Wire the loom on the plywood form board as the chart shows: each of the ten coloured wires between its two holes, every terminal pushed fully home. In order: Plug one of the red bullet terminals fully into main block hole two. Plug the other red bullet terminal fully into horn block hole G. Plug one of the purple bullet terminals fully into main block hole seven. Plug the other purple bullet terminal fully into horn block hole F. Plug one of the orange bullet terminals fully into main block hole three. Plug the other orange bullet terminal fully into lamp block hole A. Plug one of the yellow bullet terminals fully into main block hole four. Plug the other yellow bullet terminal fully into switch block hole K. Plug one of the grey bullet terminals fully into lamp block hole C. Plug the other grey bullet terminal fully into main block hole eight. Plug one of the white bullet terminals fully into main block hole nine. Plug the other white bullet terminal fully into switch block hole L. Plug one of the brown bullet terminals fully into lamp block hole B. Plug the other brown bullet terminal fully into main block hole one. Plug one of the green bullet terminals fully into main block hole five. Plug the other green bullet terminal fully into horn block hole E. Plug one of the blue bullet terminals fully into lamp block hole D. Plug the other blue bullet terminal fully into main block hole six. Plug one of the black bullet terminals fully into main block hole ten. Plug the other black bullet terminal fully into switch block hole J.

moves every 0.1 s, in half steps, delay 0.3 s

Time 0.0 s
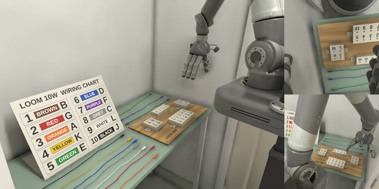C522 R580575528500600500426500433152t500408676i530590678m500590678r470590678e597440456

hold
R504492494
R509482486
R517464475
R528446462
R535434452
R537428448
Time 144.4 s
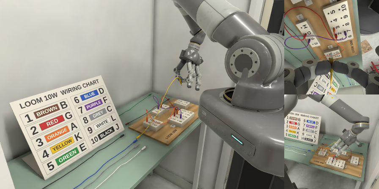C522 R555585506463589475547495412001t500486657i530594676m500511661r470594677e535476449

R495586486495520526500t500511493m500483489
R491578483496522528500
R491564483496522528500
R493544488497516520500
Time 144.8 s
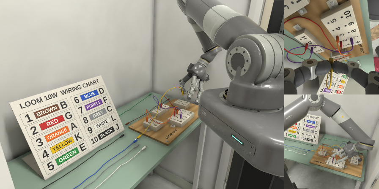C522 R556603505442578477534497406001t500486658i530594676m500511661r470594677e549489459

R496520494499506510500
R498502498502502502500t500509494m500485490
Rt500506496i500499500m500490494r500499500
R500500500t500505497m500492495
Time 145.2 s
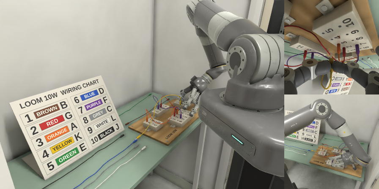C522 R555613503429568482524499403001t500486658i530594676m500511661r470594677e558496463

hold
R500500500i500501500r500501500
hold
hold
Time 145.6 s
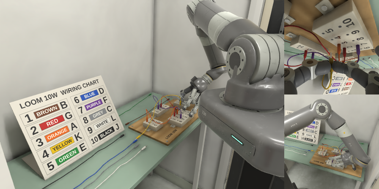C522 R555613503429568483523500403001t500486658i530593676m500511661r470593677e558496463

hold
hold
hold
hold
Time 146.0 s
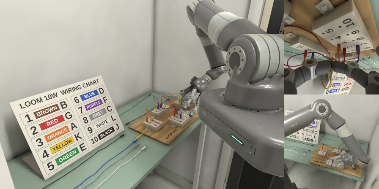C522 R555613503429568483523500403001t500486658i530595676m500511661r470594677e558496463

hold
hold
hold
hold
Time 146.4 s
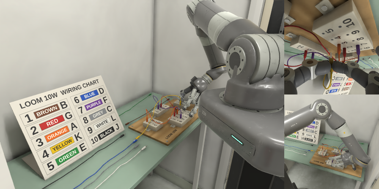C522 R555613503429568483523500403001t500486658i530595676m500511661r470594677e558496463

hold
R500512500498500500500
R500524500494500500500
R500528500494500502500
R500526500496500502500
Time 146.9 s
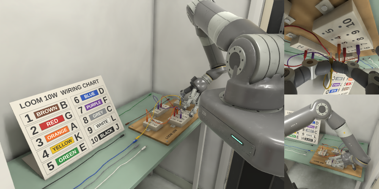C522 R555613503429568483523500403001t500486658i530595676m500511661r470594677e558496463

R502520498496500500500
R500512500
R500508500
R500506500
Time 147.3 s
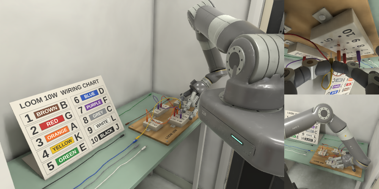C522 R555619503428567480523495403001t500486658i530595676m500511661r470594677e560502465

R500504500
R500504500
hold
hold
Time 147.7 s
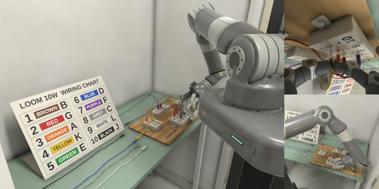C522 R555621503429567479523495403001t500486658i530595676m500511661r470594677e560503465

hold
R500502500t500506497i500501499m500489494r500502499
R498504500t500510494i500503499m500484490r500503498
R498506500t500512493i500502499m500480487r500502499
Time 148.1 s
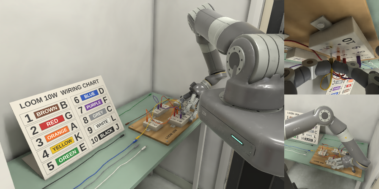C522 R555621503429567479523495403001t500486657i530595676m500511661r470594677e560503465

R500508500t500515490m500476483
R500508500t500517489i500498500m500473480r500499500
R498508500t500519487m500469477r500498501
R498510500t500521485i500499501m500466473
R498508500t500523483m500464469
